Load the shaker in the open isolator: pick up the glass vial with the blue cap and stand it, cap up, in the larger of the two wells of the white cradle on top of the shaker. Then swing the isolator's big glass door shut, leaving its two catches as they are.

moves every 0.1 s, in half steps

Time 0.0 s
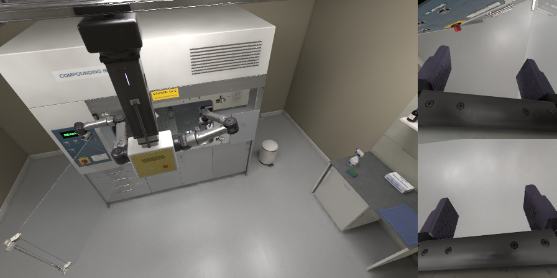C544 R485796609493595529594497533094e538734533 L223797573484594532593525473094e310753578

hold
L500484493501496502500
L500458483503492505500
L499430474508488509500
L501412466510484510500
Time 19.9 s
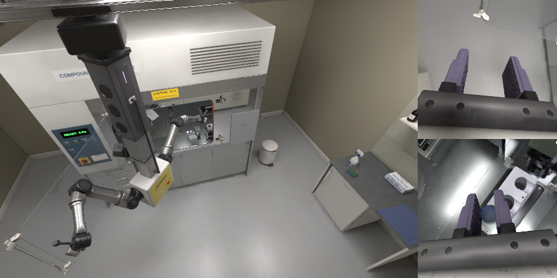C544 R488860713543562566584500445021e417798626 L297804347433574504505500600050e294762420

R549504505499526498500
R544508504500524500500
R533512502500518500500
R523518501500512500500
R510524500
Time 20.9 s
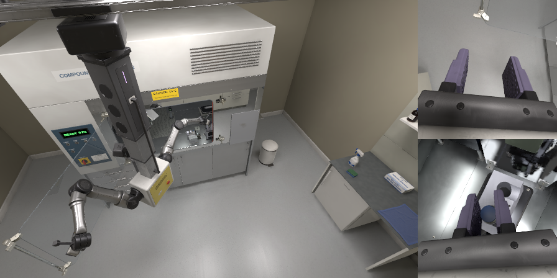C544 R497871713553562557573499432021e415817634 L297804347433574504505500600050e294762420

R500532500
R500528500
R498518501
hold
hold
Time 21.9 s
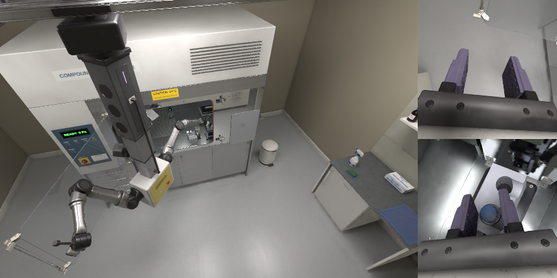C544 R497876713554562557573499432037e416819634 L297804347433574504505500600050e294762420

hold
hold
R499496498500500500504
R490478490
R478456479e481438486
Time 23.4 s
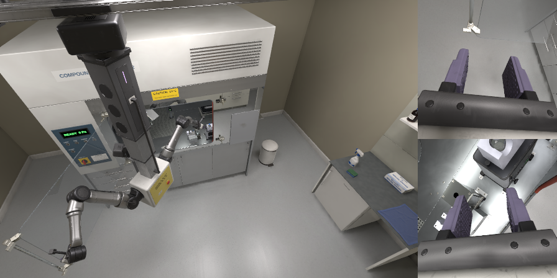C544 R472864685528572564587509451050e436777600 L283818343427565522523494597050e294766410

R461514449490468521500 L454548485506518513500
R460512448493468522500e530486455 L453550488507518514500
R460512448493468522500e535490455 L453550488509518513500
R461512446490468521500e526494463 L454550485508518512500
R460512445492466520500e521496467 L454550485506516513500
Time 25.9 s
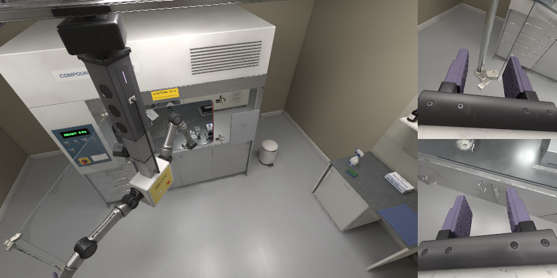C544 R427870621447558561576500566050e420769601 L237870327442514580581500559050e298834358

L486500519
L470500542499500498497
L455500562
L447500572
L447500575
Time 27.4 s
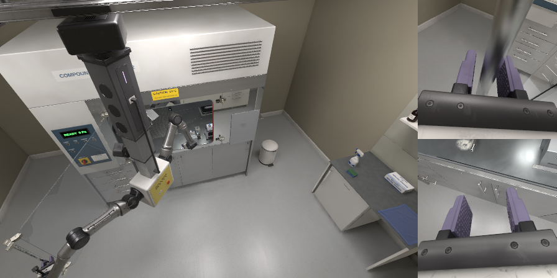C544 R427870621447558561576501565050e420769601 L219870351442515580581500559032e290817366

L500500500500500500496
hold
L500500500500500500496
hold
L500500500500500500496
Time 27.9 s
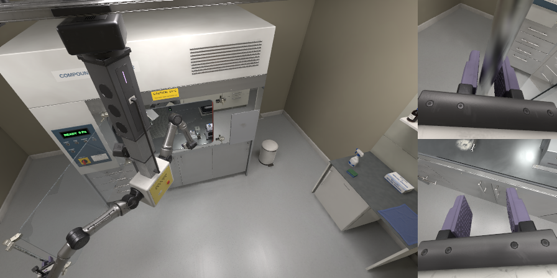C544 R427870621447558561576501565050e420769601 L219870351442515580581500559020e290817366

hold
L500500500500500500496
hold
L500500500500500500496
hold
L500500500500500500496
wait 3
B499499500
B498498500
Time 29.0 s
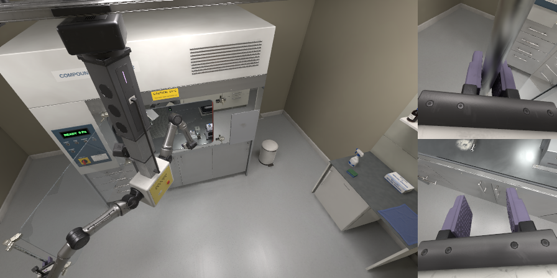C544 R427870621446558561576501565050e420769601 L219870351442515580581500559017e290817366

B497498501
B496497502
L501500502 B495496502
B494495502
B494495502
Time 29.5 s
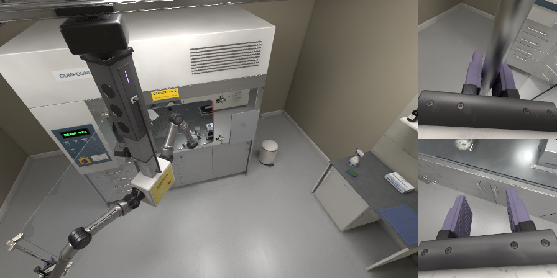C544 R430870622446558561575501566050e422769602 L223870351441515580580500559017e293817366

B493494502
B493494502
B492494502
B492494502
B492493503
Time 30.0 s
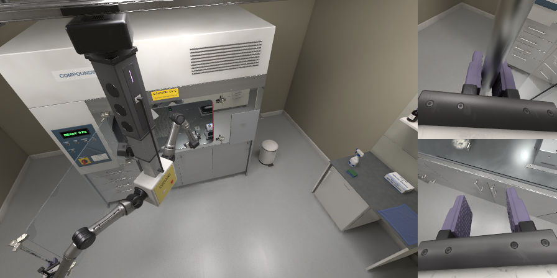C544 R434871624446558560575501567050e426769604 L229870350441515579580500560017e299818366

B492493503
B492493503
B492494502
B492494502
B493494502
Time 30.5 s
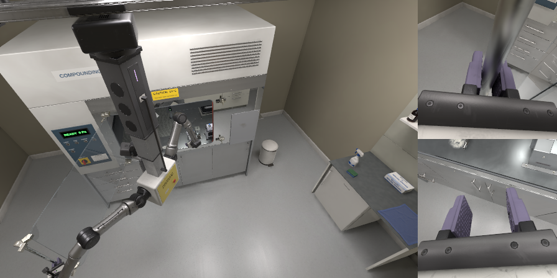C544 R438871625445558560574501567050e430769606 L236870349440515578579500561017e306818367

B494495502
B494496502
B495496502
B496496501
B497497501
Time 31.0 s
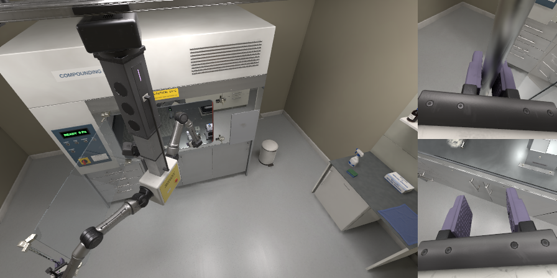C544 R440871627445558559573501568050e433769607 L241870349439515578579500562017e311818367

B497498500
hold
hold
hold
B499499501
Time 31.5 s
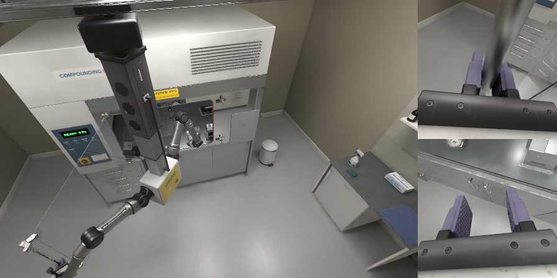C544 R441871627445558559573501568050e434769607 L242870349439515578579500562017e312818367

B497498501
B496497501
B496497501
B496497502
B495496502
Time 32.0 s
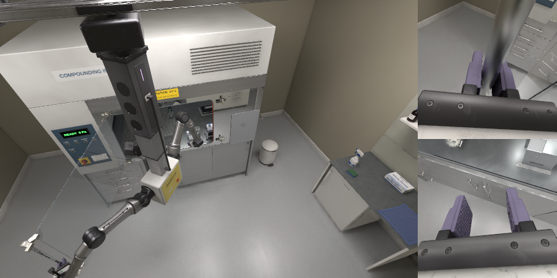C544 R443871628444558559573501568050e435769608 L245870349439515578579500562017e315818368

B494495502
B493495502
B493495502
B493494502
B492494503
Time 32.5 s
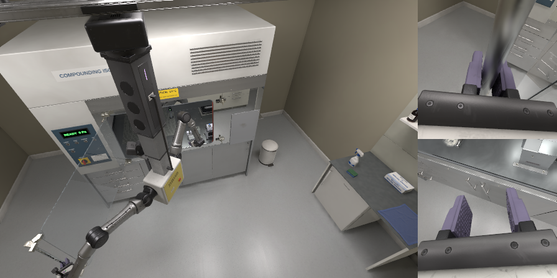C544 R446871629444558559573501569050e439769610 L250870349438515577578500563017e320818368

B491494503
B491493503
B492493503
B492494503
B491494502
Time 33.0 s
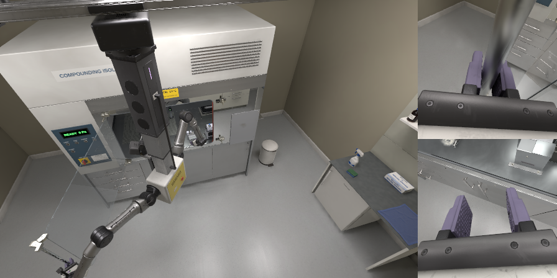C544 R450871631443558558572501570050e443769611 L258870349437515576577500563017e327818369

B491494502
B492493503
B492494503
B492495503
B493494502
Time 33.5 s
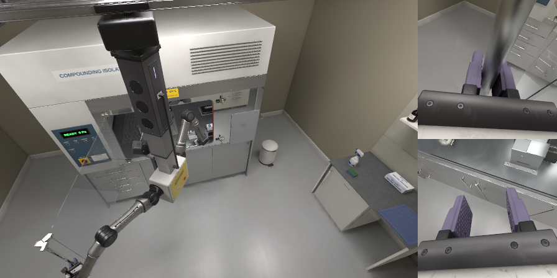C544 R454871633443558557571501570050e447769613 L264870349437515576577500564017e334818369

L498500511503500501505 B493495502
B493496502
B494496502
L497500509 B495496502
B496497501
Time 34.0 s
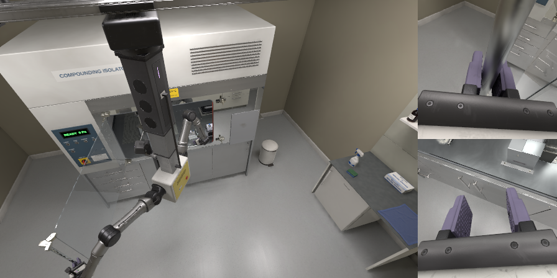C544 R457871634442558557571501571050e451769614 L269870349436515575576500565017e339818370

B497497501
B497498501
hold
B499499500
B498498501
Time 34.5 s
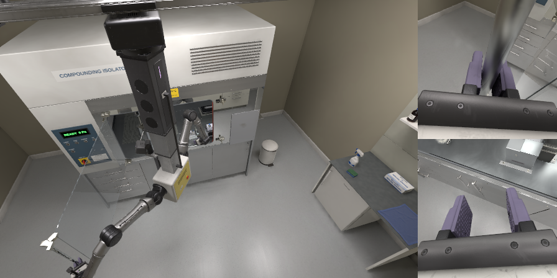C544 R458871635442558557570501571050e452769615 L271870349436515575576500565017e340818370

B492494503
B486490505
B485490505
B491494502
B491493501
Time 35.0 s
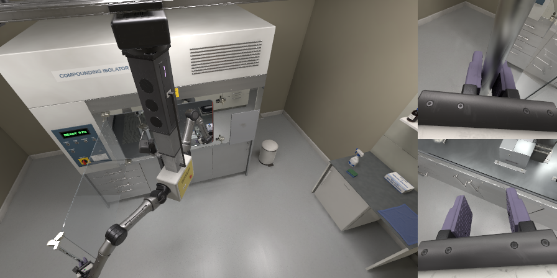C544 R464870637442558556570500572050e457769617 L280870350434514574575500566017e348817371

R493502500501500502500 B483488501
B471480502
B460473503
B453467503
B450465503
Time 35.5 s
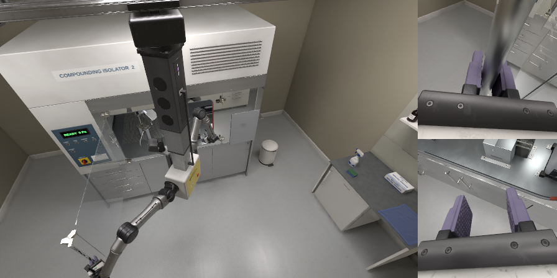C544 R481871642441558556569501572050e476769622 L300870353434514573574500567017e369818375

B449465503
R499498503 B451467503
B456471503
B465476503
B475483502
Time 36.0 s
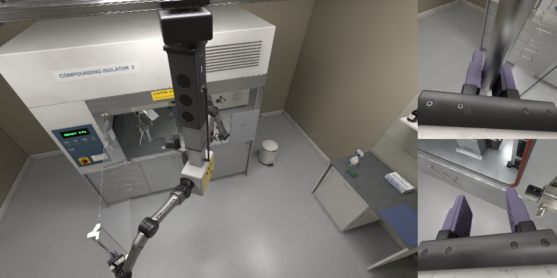C544 R509870651440558555568500573050e503769630 L331870360433514573574500568017e399817382

B487492501
B494496500
B491494499
B480487498
B469479496
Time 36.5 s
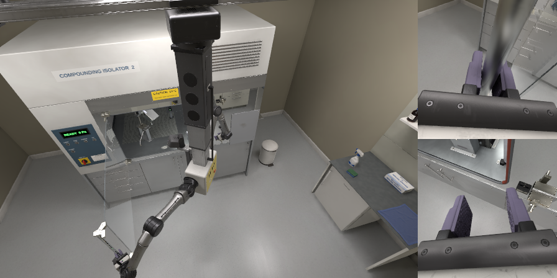C544 R516871652440558555568501573050e512769632 L337870362433514573574500567017e407818384

B459472494
B452468493
B449465492
B448464491
B448464492
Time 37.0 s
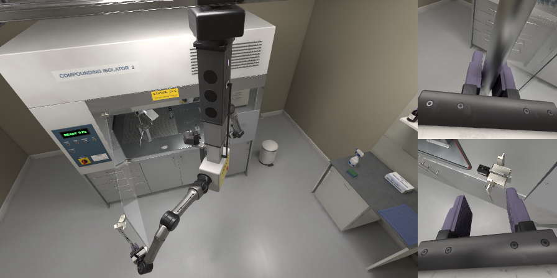C544 R550870659442558557570501571050e544769639 L364870373435514575576500565017e433817394

B452466492
B458470493
B465475495
B475481497
B485489498
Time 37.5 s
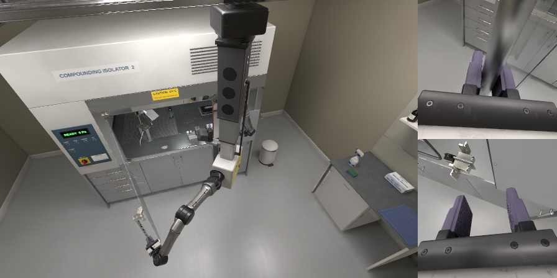C544 R579870665443558558572500570050e572769645 L386870384437514576577500564017e455817403

B493495499
B493495498
B485489495
B473480491
B463472488
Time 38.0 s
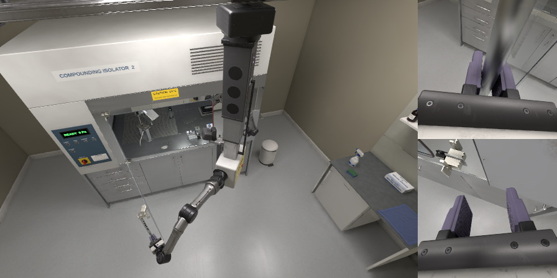C544 R589871666444558559573501568050e583769646 L391870388438514577578500563017e462818406

B456466486
B452462484
B450460483
B451459483
B454461484
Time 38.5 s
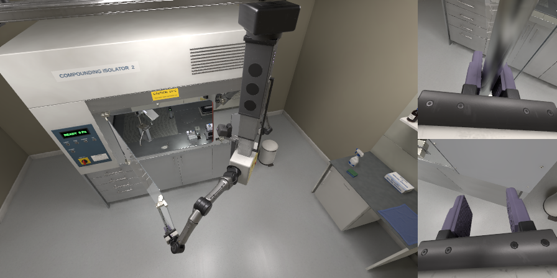C544 R629870672447558562577501564050e621769652 L416870405443514581582500558017e486817419

B458464485
B465469487
B473476490
B482484494
B492492497
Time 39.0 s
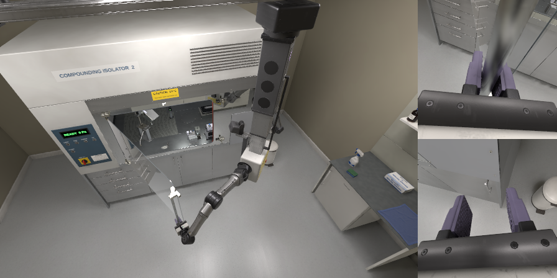C544 R657870675450558565579500561050e648769656 L432870419446514583584500554017e504817429

B495495498
B489490494
B478479488
B468469482
B461462478
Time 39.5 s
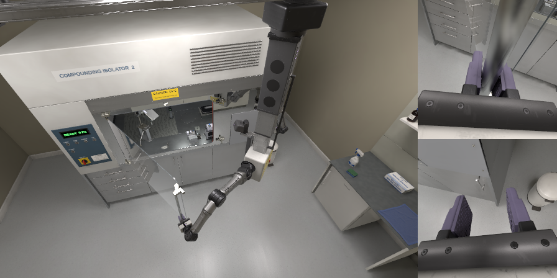C544 R672871676452558566581501558050e663769657 L440870426449514585586500552017e512818435

B457457476
B456455475
B458455475
B462457476
B468462480
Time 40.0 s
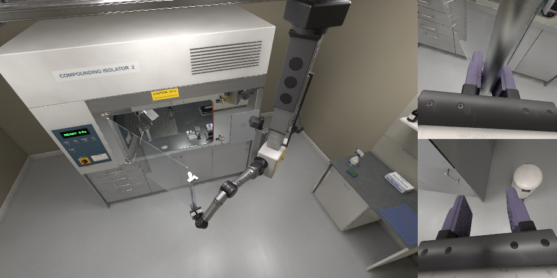C544 R716870678459558570586500551050e704769660 L462870450457514589590500543017e533817452

B476470485
B484480490
B493491495
B495494495
B489486489
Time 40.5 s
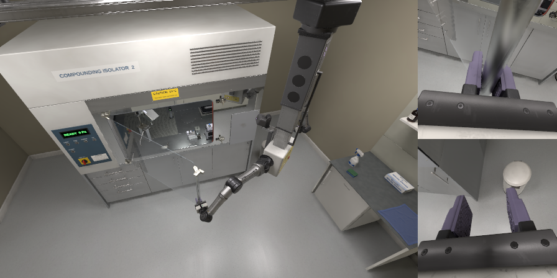C544 R732871678461558572588501547050e721769661 L470870461461514591592500540017e542817460

B479472479
B471461471
B467455467
B469455468
B474460472
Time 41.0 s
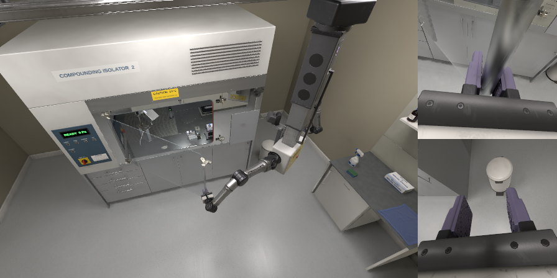C544 R768870676469558575592500538050e754769660 L485870485469514594595500531017e556817477

B482470479
B490484488
hold
hold
hold
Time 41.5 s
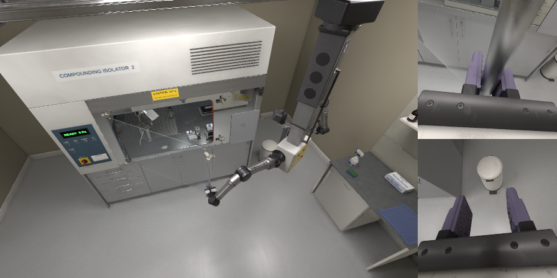C544 R781871674472558576594501534050e767769659 L491870495474514595596500526017e562817485

hold
hold
hold
hold
L509498528500502500500
L524498556500504500500
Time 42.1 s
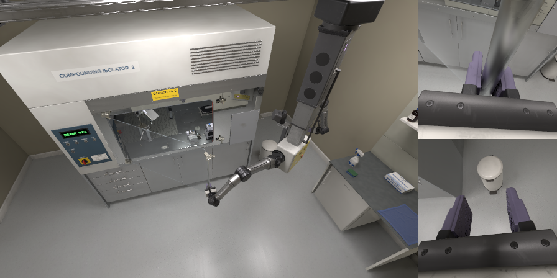C544 R781871674472558576594501534050e767769659 L492870497474515595596500527017e562815485

L536498585501506502500e495442542
L543498599501508502500e490442557
L543498606500510500500e494446555
L541500607500510500500e500454546
L539498607500510500500
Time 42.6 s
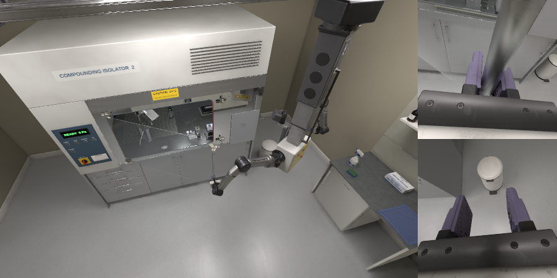C544 R781870675472558577594500534050e767769659 L503870522479514597598500521017e561801498

L539498607500510500500
L537498608500510500500
L535498609500510500500
L532500608500510500500
L530498608500508500500
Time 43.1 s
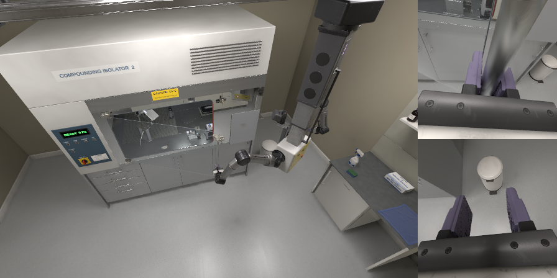C544 R781870675472558577594500534050e767769659 L513870550486514598599500514017e561793508

L525500609500508500500
L524498610500510500500e490490560
L520498607500508500500e485484631
L518498609500508500500e489486691
L516498612500508500500e503500704
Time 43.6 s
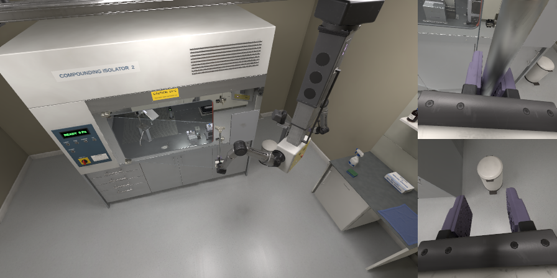C544 R781870675472558577594500534050e767769659 L519870578492514599600500508017e558790534

L514498616500508500500e519514692
L512498618500508500500e531524670
L509498617500510500500e537528644
L505498615500510500500e541532625
L501498613500508500500e545536612
